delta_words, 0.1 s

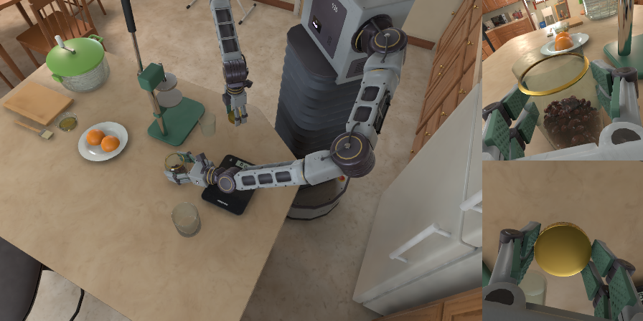R -19 979 843, 1 100 0, 47 0 -88, 65. L -238 984 601, -89 25 39, 40 0 92, 78. Camera 1056, 0 84 54, 100 0 0

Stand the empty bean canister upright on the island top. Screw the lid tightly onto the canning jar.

R left 21 up 36 near 29 tipaway 0 close 11 L right 10 up 10 away 8 tipaway 0 close 14
